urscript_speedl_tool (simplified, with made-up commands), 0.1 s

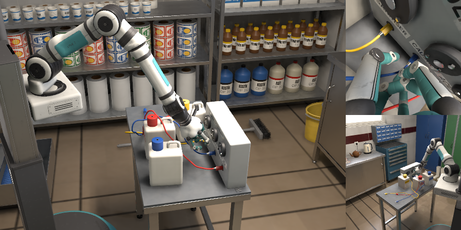R 120 961 1455, 48 84 24, 17 18 -97, 37, tips 0 -27 147, -16 4 116, 16 22 147, -16 22 146, 21 8 90. Base. Camera 1071, 0 49 87, 100 1 0

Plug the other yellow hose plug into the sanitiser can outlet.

speedl(in_tool([-0.009, -0.187, -0.124, -0.06, -0.02, 1.24]), a=5)
rq_move(196)
set_thumb([0.000, 0.000, 0.000])
set_index([0.000, 0.000, 0.000])
set_middle([0.000, 0.000, 0.000])
set_ring([0.000, 0.000, 0.000])
set_little([0.000, 0.000, 0.000])
set_base([0.000, 0.000, 0.00])
